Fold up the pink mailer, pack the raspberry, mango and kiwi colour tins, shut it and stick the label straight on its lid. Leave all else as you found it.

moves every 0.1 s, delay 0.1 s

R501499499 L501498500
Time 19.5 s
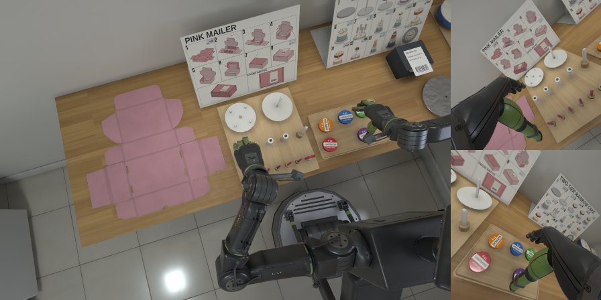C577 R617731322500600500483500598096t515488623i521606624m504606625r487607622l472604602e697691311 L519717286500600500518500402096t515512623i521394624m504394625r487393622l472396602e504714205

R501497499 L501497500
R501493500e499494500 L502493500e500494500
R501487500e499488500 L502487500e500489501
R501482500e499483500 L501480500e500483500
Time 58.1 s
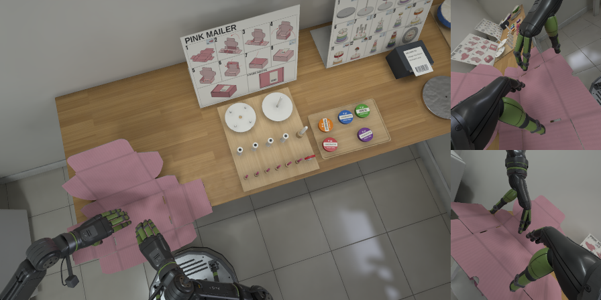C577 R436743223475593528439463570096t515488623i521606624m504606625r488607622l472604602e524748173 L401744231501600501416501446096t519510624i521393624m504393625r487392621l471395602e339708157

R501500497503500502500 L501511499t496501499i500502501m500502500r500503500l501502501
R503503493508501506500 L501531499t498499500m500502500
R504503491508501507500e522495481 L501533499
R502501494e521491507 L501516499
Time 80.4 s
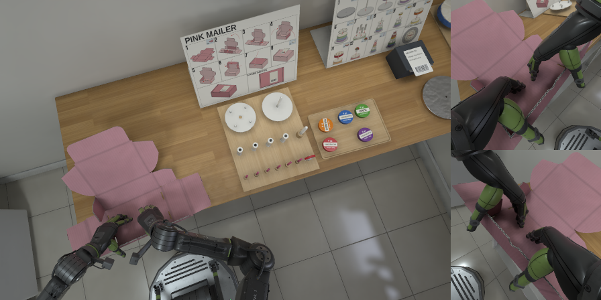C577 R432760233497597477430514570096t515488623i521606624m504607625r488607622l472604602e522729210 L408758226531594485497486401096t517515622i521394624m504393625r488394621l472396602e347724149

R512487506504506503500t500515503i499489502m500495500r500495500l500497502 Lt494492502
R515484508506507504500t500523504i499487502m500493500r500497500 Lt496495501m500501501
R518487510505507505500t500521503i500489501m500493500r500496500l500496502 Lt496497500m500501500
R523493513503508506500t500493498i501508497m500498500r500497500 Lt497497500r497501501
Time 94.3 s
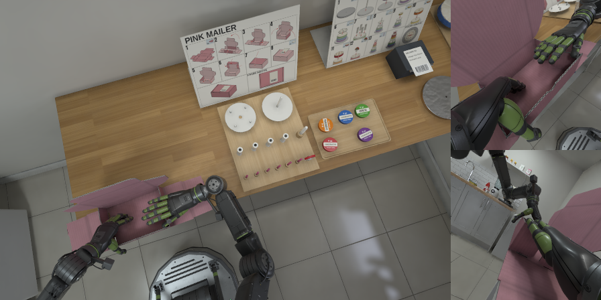C577 R447765243448578466425439476029t555604574i527643596m505653602r482645597l460622586e523732205 L408758227531594487496487401096t516508622i521394624m504393625r487392621l472396602e347725149

Rt504497502 Lr495506502
Rt505497502l498498501
hold
Rl498499501 Lr495507502
Rt505497502
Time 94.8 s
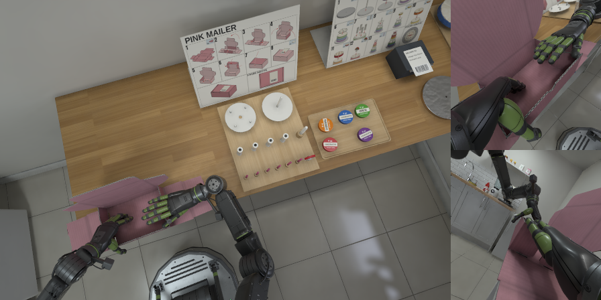C577 R447765243448578466425439476029t556604574i527643596m505653602r482645597l460622586e523732205 L408758227531594487496487401096t516508622i521394624m504393625r487392621l472396602e347725149

Rt504497502
R500508500
Rt504497501
Rl499498502
Rt504497502
Rl499498502 Lr496508502
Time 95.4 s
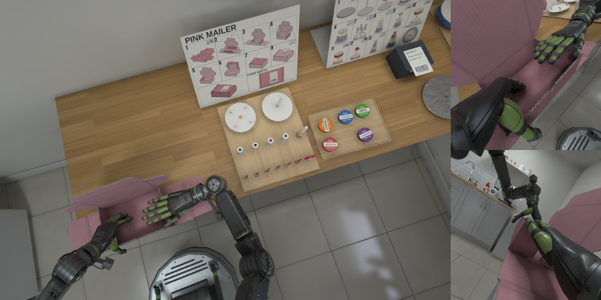C577 R447765243448578466425439476030t556604574i527643596m505653602r482645597l460623585e523732205 L408758227531594487496487401096t516508622i521394624m504393625r487392621l472396602e347725149

Rt503498502l499498503
Rt504498502
Lr496508503
R499508500l498498502
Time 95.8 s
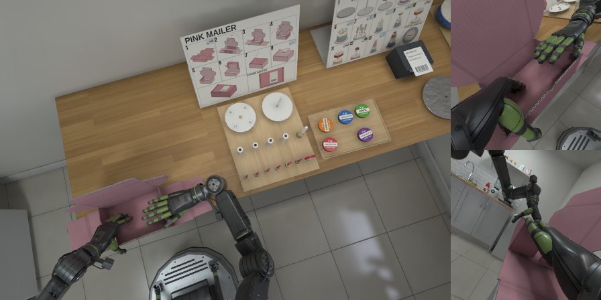C577 R447765243448578466425439476030t556604574i527643596m505653602r482645597l461623585e523732205 L408758227531594487496487401096t516508622i521394624m504393625r487393621l472396602e347725149

hold
Rl497498501
hold
Rl497498502
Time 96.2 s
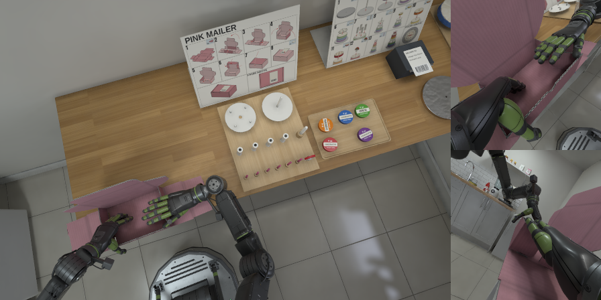C577 R447765243448578466425439476029t556604574i527643596m505653602r482645597l460623585e523732205 L408758227531594487496488401096t516508622i521394624m504393625r487393622l472396602e347725149

Rl498497503 Lr496508502
R499508500498500498500t503497503l498497503
R499510500499500498500t502497503
R499511500l498498502
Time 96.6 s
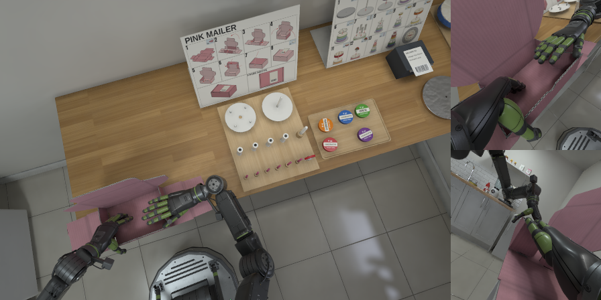C577 R447765243448578466425439475029t556604574i527643596m505653602r482645597l460622586e523732205 L408758227531594487496488401096t516508622i521394624m504393625r487393621l472396602e347725149

R499511500499501498500t503497503
Rt503497503
hold
R499510499498500498500t503496504
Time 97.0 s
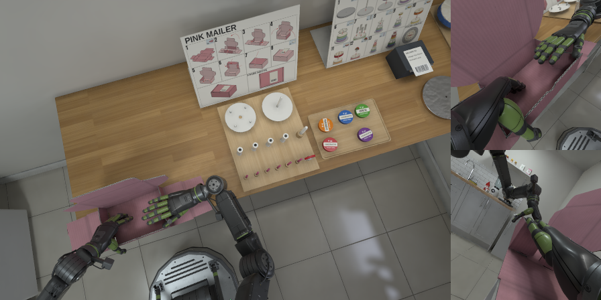C577 R447765244447578467425439475028t555605573i527643596m505653602r482645597l460622586e523732205 L408758227531594487496487401096t516508622i521394624m504393625r488393621l472396602e347724149

Rl499499502 Lr496509503
Rt503496504 L498507497
Rt505496504l499499502 L499498493
Rt506496504l498498502 L500486491
R500511500 L501473492t500501501r498507501
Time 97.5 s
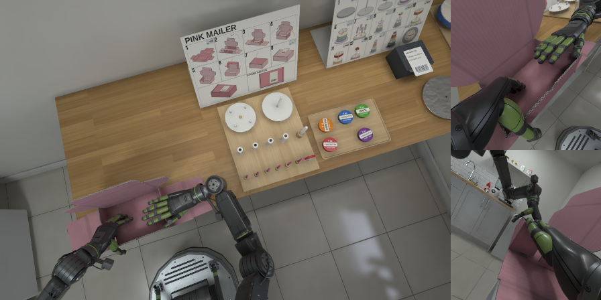C577 R447765243447578467425439474029t556604574i527643596m505653602r482645597l461624585e523732205 L408758226531594485496486401096t515508622i521394624m504393625r486395623l472396602e346724149

Rt500497504 L501464495t500503501m500501500r500497499
Rt499497505 L498465496500499501500t500503501r501494498l501500500
L494470497502498503500t500500501i500503501m500503500r502496498l501502501
Rl497499500 L487480496503497505500m500503500r502498499
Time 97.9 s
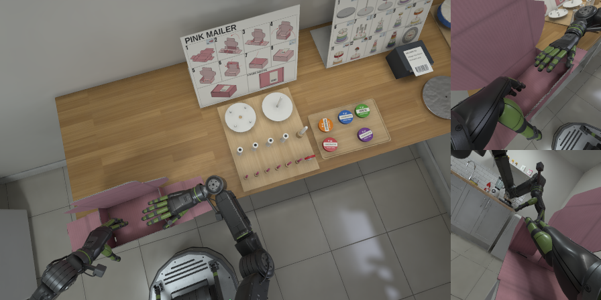C577 R447765243447578467425439474030t557603574i527643596m505653602r482645597l461623586e523732205 L408743222530594485498485401096t515511623i521394624m504394625r485397623l472396602e343719152

L482490495505497507500t500496501i500504501m500505500r502502499l500503501
L479495494506496508500t500495501i500504501m500503500l500502501
Rl496499500 L478497493507495508500t500499500i500501500l500500501
Rt500497505l496499499 L479498494507495508500t500493502i500503501m500502501r500503500l500502502
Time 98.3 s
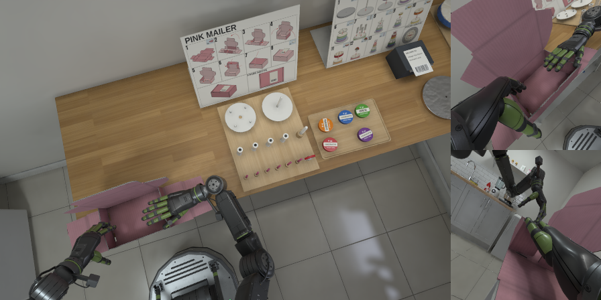C577 R447765243447578467425439474030t557603574i527643596m505653602r482645597l461622586e523732205 L399738220521598494505493400092t515506625i521400626m504399625r487399621l472399604e339716146

Rl496499499 L479498494507495508500t500499500i500500499m500502500r500502500l500502501
Rl497499498 L479498494506496508500t500496500i500504500m500505500r500505500l500503502e488493484
Rt498498505l497500497 L478499494507496508500t500499499r500505500e489492483
Rl497501496 L478500494508495508500t500498499i500504500m500505500r500505500l500502501
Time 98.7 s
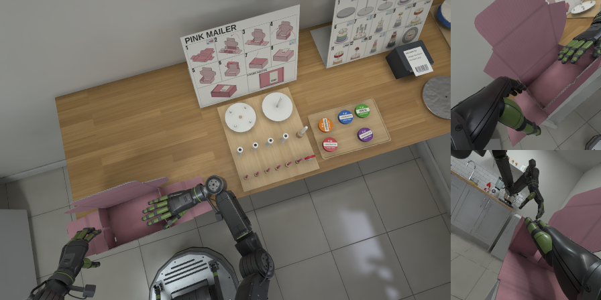C577 R447765243447578467425439475030t557604574i527643596m505653602r482645597l459622586e523733205 L389738217508599506512505401085t515503625i521403626m504403625r488403621l472401605e334714139

Rt498497506l499500497 L479502493509495507500t500497500i500504500m500505500r500506500l500505502
Rt500496506l499499499 L481506492511497506500t500496500i500503500m500505500l500505502
Rl500499501 L482510490513498505500t500495500i500504500m500505500r500505500l500505502
Rl500500502 L483513489515499504500m500505500l500502501
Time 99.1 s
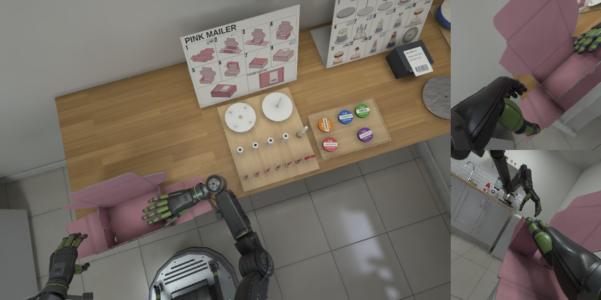C577 R447766244447578466425439476029t555605573i527643596m505653602r482645597l458623581e523732205 L380739215497598522517522404076t515499625i521407626m504409625r488410621l473409609e330713125

Rl501500503 L486513490514500503500t500496500i500503500
Rt500496506 L493508494508501501500t500497500i500504500r500501500
L499502499503500500500t500494500i500502500m500502500
Rt500496506l500498502 Lt500499500i500500499m499500500
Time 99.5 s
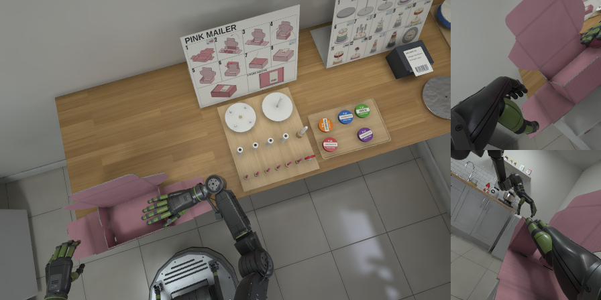C577 R446765244447578466425439475029t554604575i527643596m505653602r482645597l459624582e523732205 L374744211494593537516538409066t515494625i521412626m504413625r488412621l472411609e329712115

Rt499497505l500498502 Li500501500
Rl500498503 Lm500499500
hold
Rl499498503 L501500501
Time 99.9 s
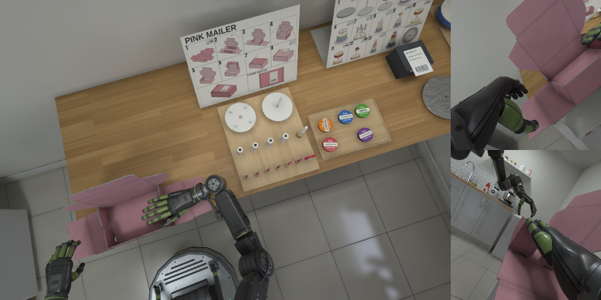C577 R447765244447578466425439475029t553604575i527643596m505653602r482645597l460623584e523732205 L375744212493593537516538409065t515493625i521413626m504413625r488412621l472411609e330712115

Rl499498503 L501500502
Rl499497503
Rl499498503
Rt499497504
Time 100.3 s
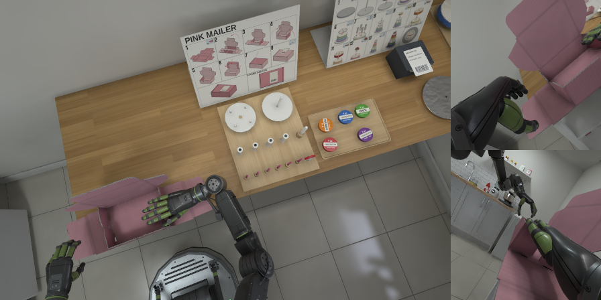C577 R447765244447578466425439475029t553604575i527643596m505653602r482645597l461623585e523732205 L375744212494593537516538409065t515493625i521413626m504413625r488412621l472411609e330712115

Rl498498502
Rt499498504l498496504
Rt501498504
Rt500498504l498499501 L497503497504497501500
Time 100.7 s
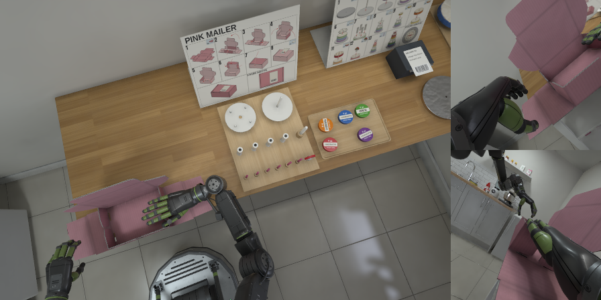C577 R447765243447578467425439475029t552604575i527643596m505653602r482645597l461622586e523733205 L375744212494593537516538409065t515493625i521413626m504413625r488412621l472411609e330712115

Rt497498504 L493508493510493503500
Rt498498504 L492510490513491504500
Rt500497504l497499501 L492510490514490504500
Rt500498504 L492511491514490504500e512514483
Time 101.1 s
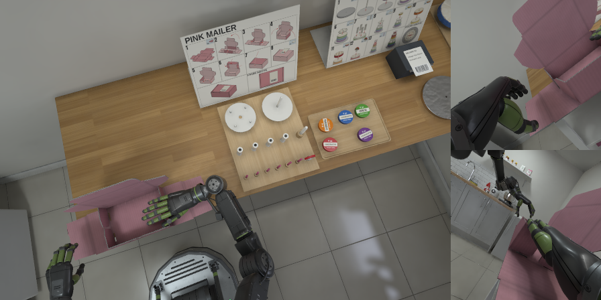C577 R447765243447578467425439475028t551605575i527643596m505653602r482645597l460623586e523733205 L371747209485585550524552418065t515493625i521413626m504413625r488412621l472411609e334717106

Rl498499500 L493512492514491504500e513514485
Rt500498503l498499500 L495517494514493505500e516516486
Rt499498503l498499501 L497523495514495506500e518517487
Rl499498502 L499525497514497506500e518518491
